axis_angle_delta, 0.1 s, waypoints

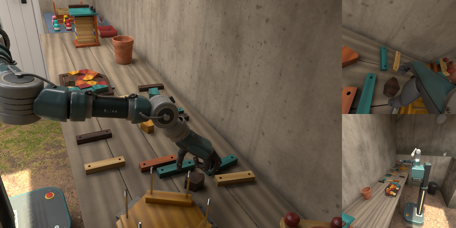R 524 -643 70, 0 0 -100, 88 -48 0, 80, tips 15 -1 125, 24 94 126, 6 94 126, -10 40 66, -21 40 59. Base. Camera 144 -1131 625, 43 73 -52, 88 -48 5

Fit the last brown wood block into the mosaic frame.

position: 0.1 0.1 -0.5; rotation: -0.88 -0.46 -0.09 0.2; gripper: 8.0; thumb: 0.0 0.0 0.0; index: 0.0 0.0 0.0; middle: 0.0 0.0 0.0; ring: 0.0 0.1 -0.1; little: 0.0 0.0 -0.1
base: 0.0 -0.1 0.0
